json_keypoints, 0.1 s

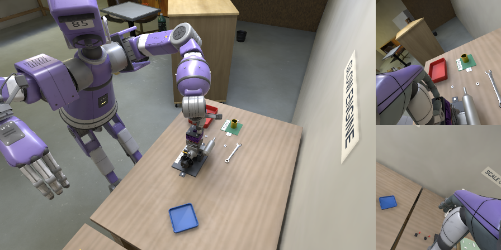R 447 -381 385, 0 0 -100, 100 0 0, 96, tips 15 -12 123, 21 106 124, 4 106 125, -13 107 122. L 504 130 159, 1 0 -100, 50 -86 1, 0, tips 16 -35 105, 19 -56 108, 6 -45 62, -10 -42 56. Base. Camera 876 -426 796, -46 58 -68, 79 61 -1
{"right": {"points": [446.5, -381.2, 505.2, 388.7, -381.2, 385.1, 504.7, -381.2, 385.3], "thumb": [14.9, -12.0, 123.1], "index": [21.1, 105.6, 124.2], "middle": [3.9, 106.3, 125.3], "ring": [-12.5, 106.7, 121.6]}, "left": {"points": [502.2, 130.0, 278.9, 508.9, 121.2, 159.0, 498.7, 138.9, 158.8], "thumb": [15.8, -35.0, 105.3], "index": [18.5, -56.2, 108.3], "middle": [6.3, -44.7, 62.3], "ring": [-9.8, -42.2, 56.2]}, "base": [0.0, 0.0, 0.000]}

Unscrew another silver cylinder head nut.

{"right": {"points": [446.9, -381.1, 504.8, 389.0, -381.1, 384.7, 505.0, -381.2, 384.8]}, "left": {"points": [503.0, 129.6, 277.9, 509.7, 118.9, 157.9, 497.5, 139.9, 157.8], "thumb": [16.3, -32.0, 105.9], "index": [18.0, -58.7, 107.9]}, "base": [0.0, 0.2, 0.000]}
